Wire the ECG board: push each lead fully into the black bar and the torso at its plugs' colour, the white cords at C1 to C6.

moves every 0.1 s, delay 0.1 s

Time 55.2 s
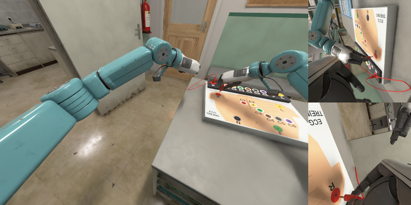C543 R591571359520585549407500537002t515534624i516557626m507545564e622553265 L544552364531556577407500537008t515470624i515437626m506457574e448541303 E500543

hold
hold
hold
R499501500
R498503500500500501500
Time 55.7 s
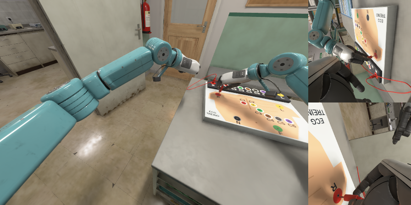C543 R590572359520585550407500537002t515534624i516557626m507545564e622554265 L544552364531556577407500537008t515470624i515437626m506457574e448541303 E500543

R498505500
R500504500
R500503500
R500503500
hold
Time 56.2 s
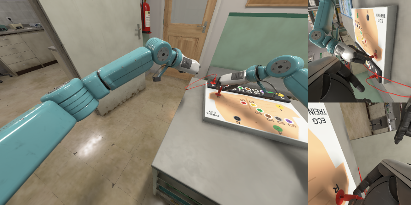C543 R590574359519585550407499537002t515534624i516557626m507545564e622554264 L544552364531556577407500537008t515470624i515437626m506457574e448541303 E500543

R500502500
hold
hold
Rt502508498i501491497
Rt502510497i501489496m500500499
